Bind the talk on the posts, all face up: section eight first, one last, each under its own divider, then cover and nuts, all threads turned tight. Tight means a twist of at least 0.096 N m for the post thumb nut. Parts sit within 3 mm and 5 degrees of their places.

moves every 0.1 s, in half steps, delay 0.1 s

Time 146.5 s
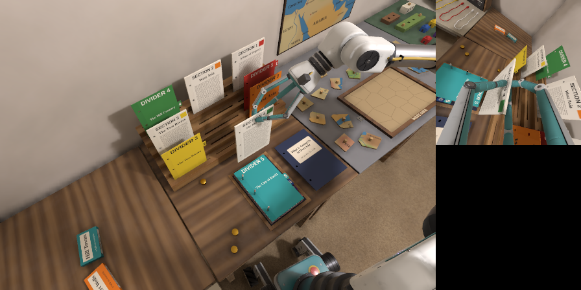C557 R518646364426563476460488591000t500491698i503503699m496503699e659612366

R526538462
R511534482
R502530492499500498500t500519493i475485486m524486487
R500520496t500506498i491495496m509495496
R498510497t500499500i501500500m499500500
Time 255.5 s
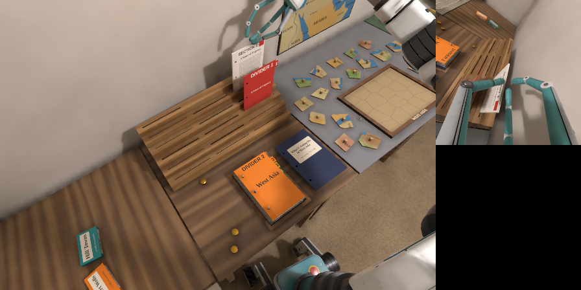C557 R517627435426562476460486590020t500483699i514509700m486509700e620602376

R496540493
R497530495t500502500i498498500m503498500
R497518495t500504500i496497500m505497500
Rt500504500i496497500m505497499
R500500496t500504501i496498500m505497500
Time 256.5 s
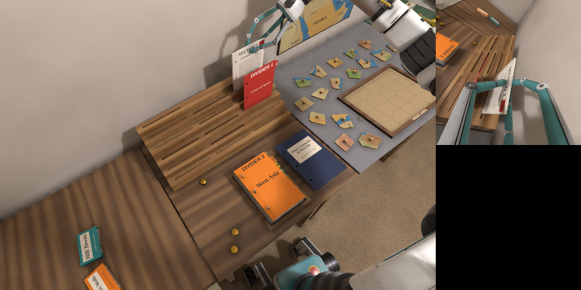C557 R517635435426562476460486590005t500489700i507505700m494505700e621607376

Rt500514496i487492494m514492493
Rt500523491i475485486m526485485
Rt500529487i467480480m534479479
R500492496
R500472496
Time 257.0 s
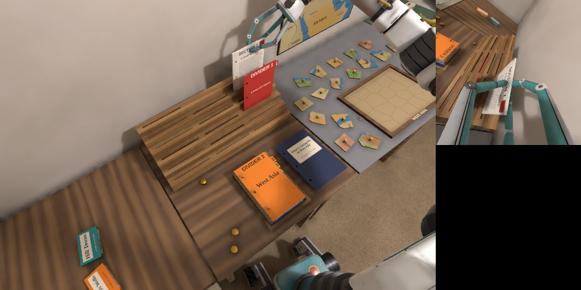C557 R517635435426563476459486590000t500492698i504504699m497504700e621607376

R500446496i469480481m532479480
R499412494
R499384491503500501500t500526489e477438497
R504362484506500503500e494432494
R512348477510500506500e511430491
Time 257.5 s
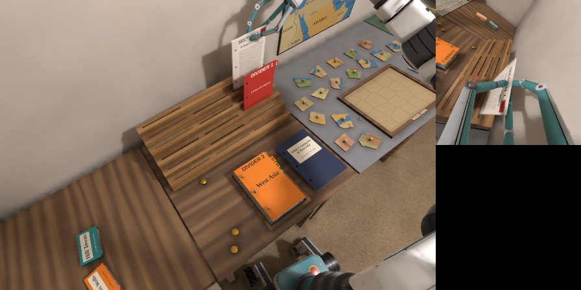C557 R517621434426562476459486590000t500492698i504504699m497504699e619601376

R520342470514500508500e523434491
R518344464514500508500
R513368439511500507500
R509404407
R504460375498500501500
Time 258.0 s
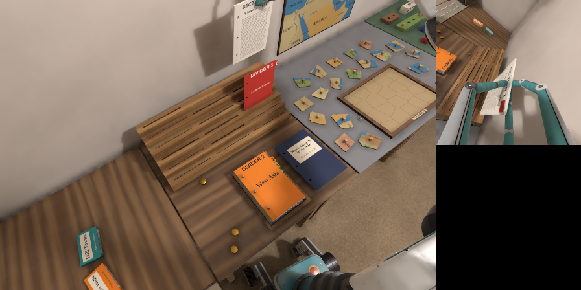C557 R520591427423561482461476589000t500492698i504504699m497504699e624588374

R501504354494500497500e591526489
R497534342491498496500e593536485
R494546337490498494500e585534483
R494552335489498493500e573532483
R494558342489498493500e560526484
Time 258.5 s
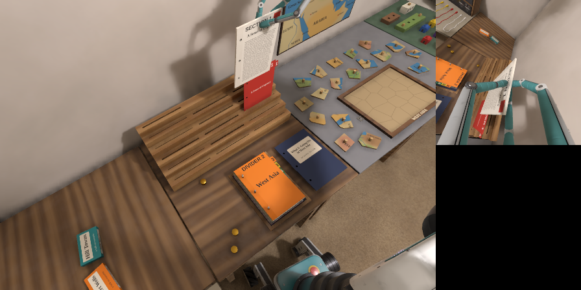C557 R520592401423561480461480590000t500492698i504504699m497504699e643592372

R497574359490498494500
R501594382493498495500
R505616409494498497500
R508628426
R509634435496500498500e550554478
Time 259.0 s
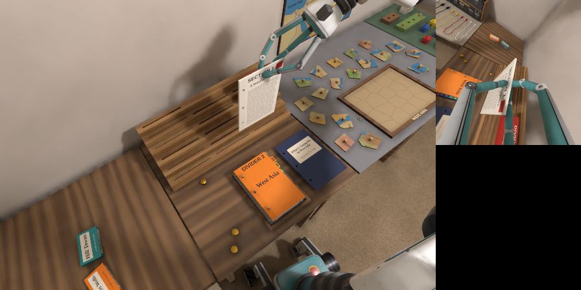C557 R520612372426563476460487591000t500492698i504504699m497504699e654599368

R510634437e549550476
R509630439496500498500e543548478
R507622445e536548479
R505598460e523540484
R504572475e518530487
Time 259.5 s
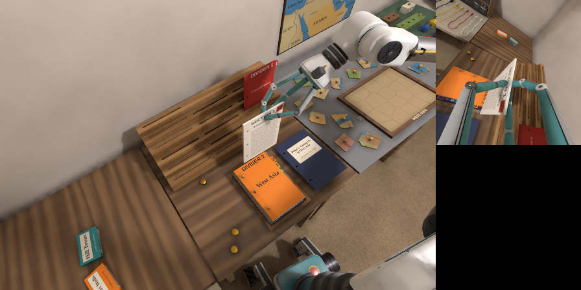C557 R522639360427563475460490591000t500492698i504504699m497504699e663610364

R501550486e511520491
R500538493
R500524496t500519492i478485487m523485486
Rt500506498i494495496m506494495
Rt500497501i505501500m494501500
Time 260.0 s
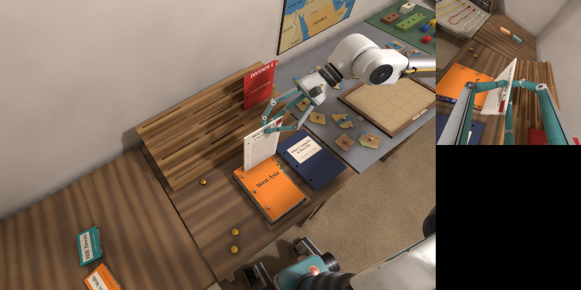C557 R523649357427563474459490591000t500492698i504504699m496504699e665615363

Rt500496501i506502501m493502500
Rt500497501i507501501m493502501
R499500498t500498501i505501501
R499508498497500506500t500499500i501500500m499500500
R502520499492500514500t500501500m501500500
